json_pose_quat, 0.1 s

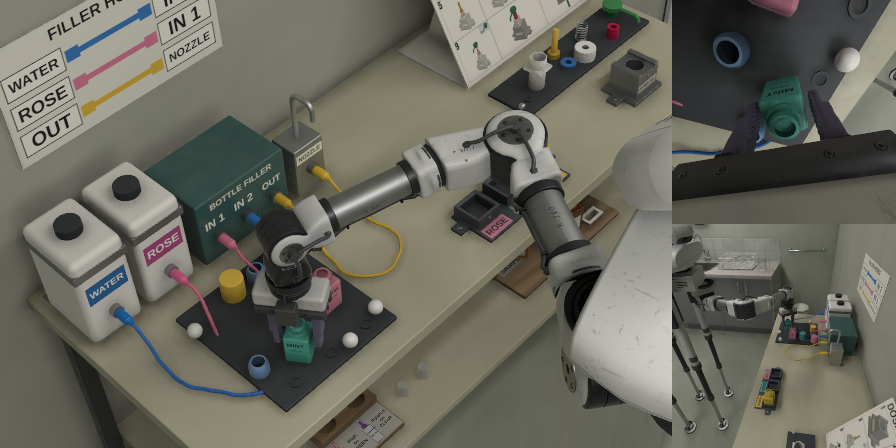R 722 15 51, -1 0 -100, -95 -33 1, 55. Base. Camera 32 884 1426, 40 -58 -72, -86 -51 -7
{"arm": {"position": [0.722, 0.015, 0.051], "rotation": [0.004, 0.814, -0.581, -0.002], "gripper": 0.055}, "base": [0.000, 0.000, 0.000]}

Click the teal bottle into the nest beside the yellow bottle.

{"arm": {"position": [0.722, 0.015, 0.052], "rotation": [0.004, 0.814, -0.581, 0.000]}}
